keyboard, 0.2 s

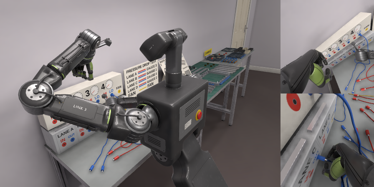R -262 701 1070, -61 80 3, 60 43 68, 7, tips 18 31 107, 18 63 108, 6 42 72, -10 41 63, -22 40 56. L -268 301 836, 0 100 0, 75 0 -67, 4, tips 17 -33 106, 18 -61 108, 6 -44 74, -10 -40 66, -22 -39 60. Base. Camera 738, -3 42 91, 100 6 0

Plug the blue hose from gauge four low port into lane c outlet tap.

R> z3 thumb 0 1 -1 index 0 -1 0 ring 0 0 2 little 0 0 1
